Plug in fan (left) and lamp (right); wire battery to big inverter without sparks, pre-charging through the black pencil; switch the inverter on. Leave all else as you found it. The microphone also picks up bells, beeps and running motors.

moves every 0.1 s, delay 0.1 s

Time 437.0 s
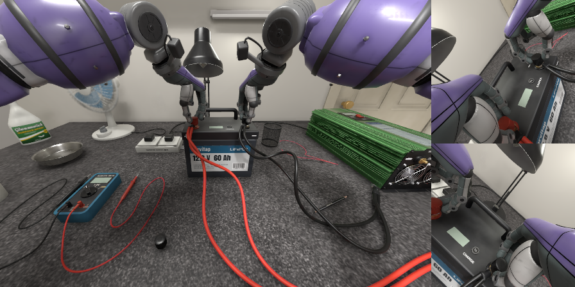C529 R524531356502600499459502591020t516531624i524565625m507566625r490541557e587507287 L485530354499600499462499408023t516473624i524434625m506434625r490459559e422500284 E500529

R500500500500443502500t499499501i500502501r500499505e488517512 L500499500500443499500r500501506e533476501
R500499500501444502500t499502500i500503501m500495500r500499509 L500499500500445499500t499497500i499504500m500504500
R500499500501447502500t500501500i500502501m500499500 L500500500500447500500
R499500500501458501500t501514495i499494498m499493497r500500502 L501500500500457501500i500504500m500504500
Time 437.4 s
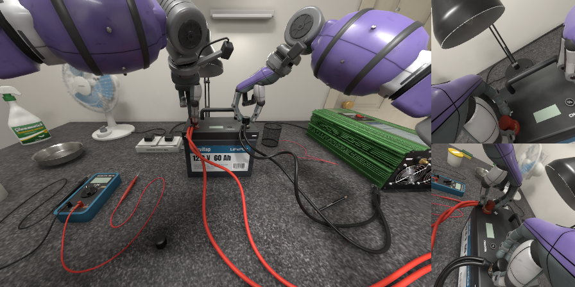C529 R524530356500600499409501541021t515531624i524567625m507565625r490540562e582512292 L485530354500600500531499405023t515473624i524435625m506435625r490460565e433493285 E500529

R499501499500471500500t503525490i498487496m499488494r500500497 L501500499500471501500t500497501i500499500m500499500e532495503
R500500499500485500500t503532485i498485495m499485493 L500500498500485500500t500502501i500499500m500501500
Rt502530487r500500497 Lt501489497i499506498m500507497r500500499
Rr500500497 Lt503477491i498513496m500513494r500500497
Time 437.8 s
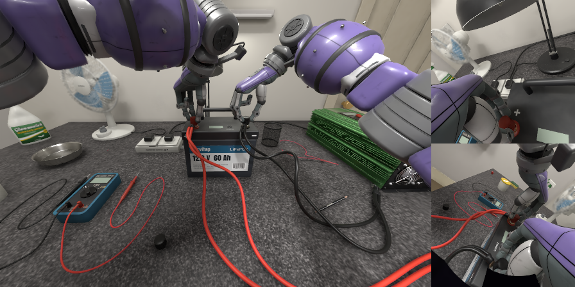C529 R524531356499600499400499497014t516534623i523563624m506563624r490540563e567511296 L485530354500600500570500429020t515470625i524436625m506436626r490460566e445491286 E500529

Rt502530486 Lt504468486i497517494m499517492
Rr500501497 Lr500500497
Rr500501497 Lt502478492i498513496m500513495r500500497
R498499500501505499500 L500500499500504500500t502480492m501511495
